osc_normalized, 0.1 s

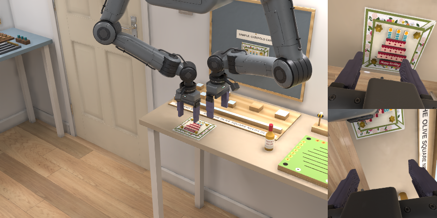R 113 -50 132, 0 0 -100, 100 0 0, 94. L 102 88 59, 0 0 -100, 0 -100 0, 70. Base. Camera -1145 -850 963, 66 57 -48, 64 -77 -4

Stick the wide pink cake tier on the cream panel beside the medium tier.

[0.000, 0.000, 0.000, 0.000, 0.000, 0.000, -1.00, -0.003, 0.112, 0.098, 0.000, 0.000, 0.000, -0.50, 0.000, 0.000, 0.000]
